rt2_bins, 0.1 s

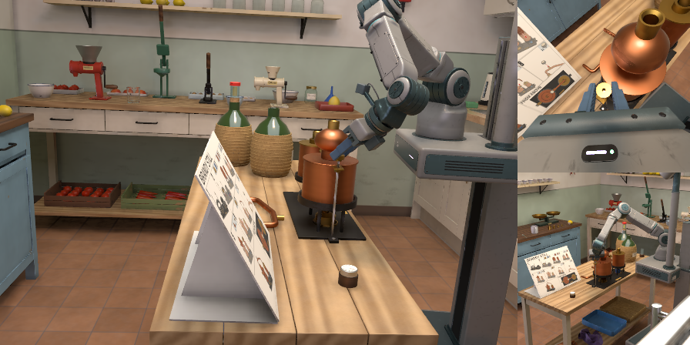R 411 393 982, 56 -44 -70, -62 -79 0, 26. Base. Camera 544 1585 1231, 5 -97 -25, -100 -7 5

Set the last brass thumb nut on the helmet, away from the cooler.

0 129 128 126 128 131 128 253 128 128 128
